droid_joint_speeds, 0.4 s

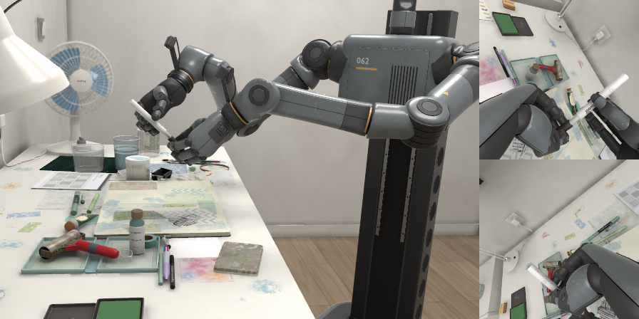R joints 22 42 -6 109 32 -73 129, 687 -305 248, 70 61 -37, 35 -74 -57, 7, tips 16 32 123, 24 56 125, 6 55 124, -13 53 122. L joints 65 6 -54 70 50 -49 118, 641 -267 193, -10 -93 -36, -80 -14 59, 7, tips 16 -33 123, 24 -57 124, 6 -57 125, -13 -50 120. Torso joints 588. Camera 1431 489 415, -78 -58 -23, -60 80 5

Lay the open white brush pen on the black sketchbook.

[0.03, 0.00, 0.00, -0.02, 0.01, -0.01, -0.01, 1.00, 0.000, 0.000, 0.000, 0.000, 0.000, 0.000, 0.000, 0.000, 0.000, 0.000, 0.000, 0.000, -0.03, 0.01, -0.01, 0.04, -0.03, 0.00, 0.02, 1.00, 0.000, 0.000, 0.000, 0.000, 0.000, 0.002, 0.000, 0.000, 0.000, 0.000, -0.003, 0.002, 0.000]
